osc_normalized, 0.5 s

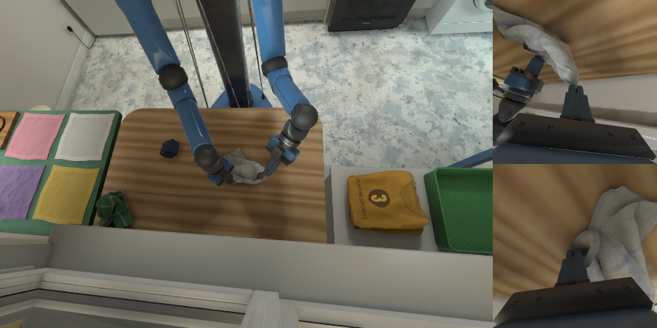R 601 82 159, 9 15 -99, -85 53 0, 2. L 595 247 291, 55 -46 -69, 64 77 0, 2. Base. Camera 812 276 1028, -31 -14 -94, -8 99 -12

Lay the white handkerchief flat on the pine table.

[0.010, -0.074, 0.204, 0.139, -0.092, 0.000, 0.91, 0.000, 0.000, 0.000, 0.000, 0.000, 0.000, 0.89, 0.000, 0.000, 0.000]
